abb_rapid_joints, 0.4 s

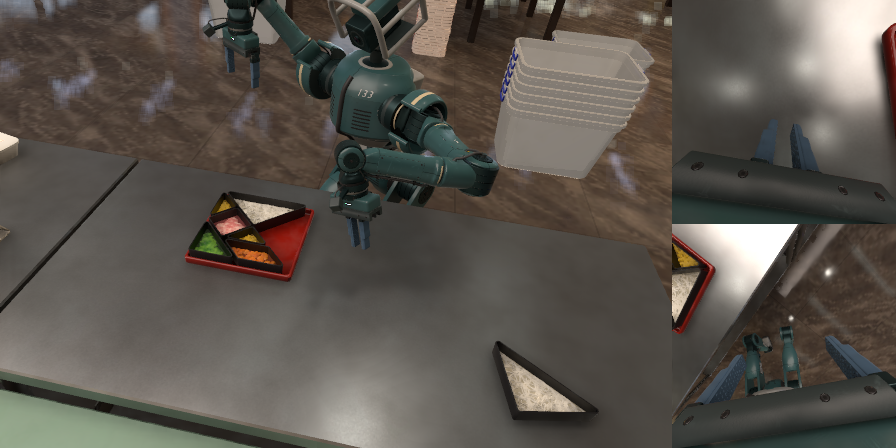R joints 151 36 -118 97 -43 99 -128, 378 -175 255, 0 0 -100, 0 -100 0, 110. L joints 109 64 -96 103 -97 109 43, 442 398 80, 3 34 -94, 14 -93 -33, 20. Torso joints 256. Base. Camera 1071 940 837, -54 -54 -65, -75 66 7
T_ROB_R: MoveAbsJ [150.8,36.4,-117.6,96.7,-42.8,98.5,-128.2], vmax, fine, tool0;
T_ROB_R: g_MoveTo 110.0;
T_ROB_L: MoveAbsJ [108.9,64.4,-96.4,103.5,-96.8,109.2,43.2], vmax, fine, tool0;
T_ROB_L: g_MoveTo 19.6;
Set_torso [256.3];
Set_base [0.0,0.0,0.0];

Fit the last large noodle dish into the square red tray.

T_ROB_R: MoveAbsJ [150.8,36.4,-117.6,96.7,-42.8,98.6,-128.2], vmax, fine, tool0;
T_ROB_L: MoveAbsJ [112.1,75.9,-100.8,98.9,-110.4,108.4,49.8], vmax, fine, tool0;
Set_base [0.1,-0.2,0.0];
